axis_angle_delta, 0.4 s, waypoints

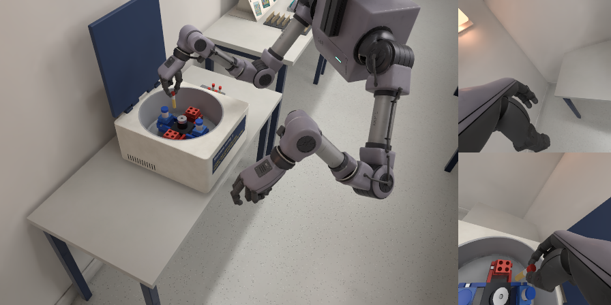R 591 -219 313, -1 1 -100, 95 30 -1, 2, tips 15 35 124, 22 59 125, 5 45 63, -12 43 55, -28 40 51. L 504 401 401, 0 1 -100, -100 0 0, 62, tips 15 -8 125, 24 -85 125, 5 -85 126, -11 -40 66, -27 -38 59. Base. Camera 785 957 1183, -25 -66 -71, -95 31 4

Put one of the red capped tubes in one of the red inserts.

right position: 4.5 4.8 -6.6; rotation: -0.02 -0.08 1.00 6.4; gripper: 0.0; thumb: 0.3 1.1 -0.3; index: -0.1 -1.1 -0.4; middle: 0.0 0.0 0.0; ring: 0.0 0.0 0.0; little: 0.0 -0.1 0.1
left position: 0.0 -0.1 0.0; rotation: -0.96 0.22 -0.16 0.2; gripper: 6.2; thumb: 0.0 0.0 0.0; index: 0.0 0.0 0.0; middle: 0.0 0.0 0.0; ring: 0.0 0.0 -0.1; little: 0.0 0.0 0.0
base: 0.0 0.0 0.0
